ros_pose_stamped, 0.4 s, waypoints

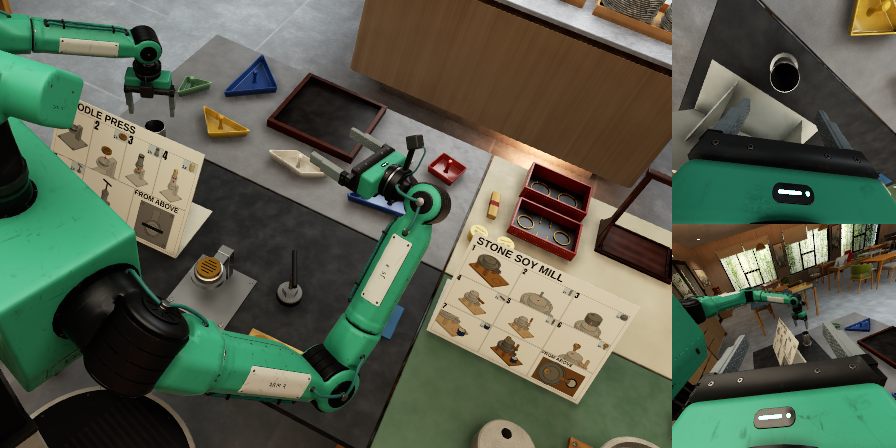R 583 -162 575, -4 100 -7, 100 4 -9, 110. L 608 468 214, 1 -1 -100, 70 -71 2, 97. Base. Camera -114 -615 1337, 56 33 -76, 66 -73 17
right_pose: {position: {x: 0.5829, y: -0.1618, z: 0.5747}, orientation: {x: -0.530, y: -0.505, z: -0.449, w: 0.513}}
right_gripper: {position: 0.1100}
left_pose: {position: {x: 0.6084, y: 0.4675, z: 0.2142}, orientation: {x: 0.924, y: 0.381, z: 0.003, w: 0.007}}
left_gripper: {position: 0.0965}
base: {forward: 0.0000, left: 0.0000, turn_left: 0.000}

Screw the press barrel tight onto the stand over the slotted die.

right_pose: {position: {x: 0.5830, y: -0.1618, z: 0.5747}, orientation: {x: -0.529, y: -0.505, z: -0.449, w: 0.513}}
left_pose: {position: {x: 0.6201, y: 0.4952, z: 0.1607}, orientation: {x: 0.900, y: 0.437, z: 0.003, w: -0.005}}
base: {forward: -0.0001, left: -0.0001, turn_left: 0.000}
